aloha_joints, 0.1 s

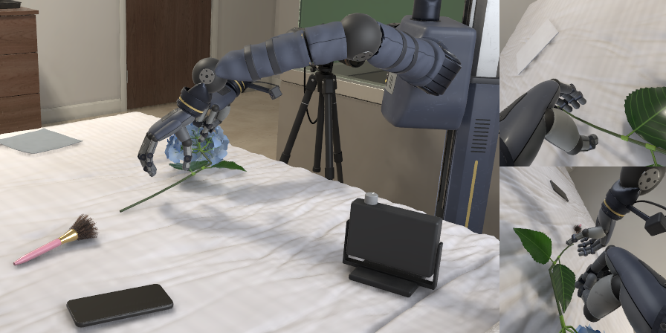R joints 89 -18 -95 50 -113 31 -171, 609 312 98, 40 17 -90, 32 90 31, 0, tips 21 44 80, 17 47 124, 6 43 74, -10 40 66, -23 39 60. L joints -62 133 36 65 115 -40 14, 666 449 68, -11 -2 -99, -99 -11 11, 55, tips 15 -12 124, 21 -82 125, 4 -82 125, -12 -82 122, -27 -84 109. Torso joints 461. Camera 475 1864 547, 1 -95 -31, -100 -3 5
[-1.081, 2.326, 0.626, 1.139, 2.010, -0.706, 0.250, 0.58, 0.015, -0.012, 0.124, 0.021, -0.082, 0.125, 0.004, -0.082, 0.125, -0.012, -0.082, 0.122, -0.027, -0.084, 0.109, 1.562, -0.322, -1.656, 0.870, -1.966, 0.549, -2.981, 0.00, 0.021, 0.044, 0.080, 0.017, 0.047, 0.124, 0.006, 0.043, 0.074, -0.010, 0.040, 0.066, -0.023, 0.039, 0.060, 0.461]

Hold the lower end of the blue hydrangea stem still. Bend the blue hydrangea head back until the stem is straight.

[-1.087, 2.327, 0.627, 1.135, 2.011, -0.704, 0.248, 0.58, 0.015, -0.011, 0.124, 0.021, -0.082, 0.126, 0.004, -0.082, 0.125, -0.012, -0.082, 0.122, -0.027, -0.084, 0.109, 1.558, -0.325, -1.657, 0.863, -1.963, 0.547, -2.988, 0.00, 0.022, 0.044, 0.080, 0.017, 0.048, 0.125, 0.006, 0.044, 0.074, -0.010, 0.040, 0.066, -0.022, 0.039, 0.059, 0.462]
